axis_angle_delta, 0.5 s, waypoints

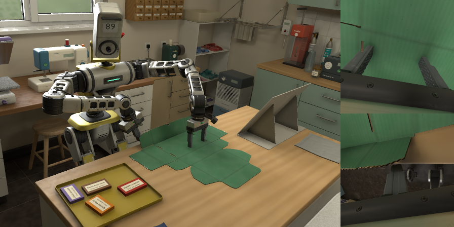R 389 -52 31, 14 37 -92, 8 -93 -37, 0. L 563 171 15, 8 0 -100, 2 -100 0, 90. Base. Camera 1402 -932 756, -63 67 -40, 70 71 8

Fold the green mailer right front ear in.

right position: 1.9 -0.9 0.5; rotation: 0.03 -0.99 0.10 2.5
left position: -0.1 -0.1 -1.5; rotation: 0.04 0.94 -0.35 0.5
base: 0.0 0.0 0.0
